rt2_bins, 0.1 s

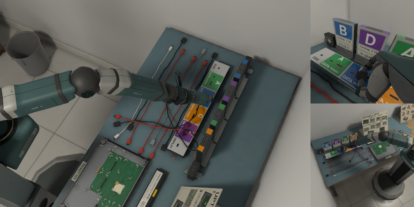R 563 -572 53, 51 8 -85, 3 -100 -7, 8, tips 13 31 106, 18 64 108, 6 45 62. Base. Camera -138 -755 1431, 39 23 -89, 38 -92 -7

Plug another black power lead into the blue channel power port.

0 128 128 121 128 128 126 255 128 128 128 128 128 128 128 128 128 128 128 128
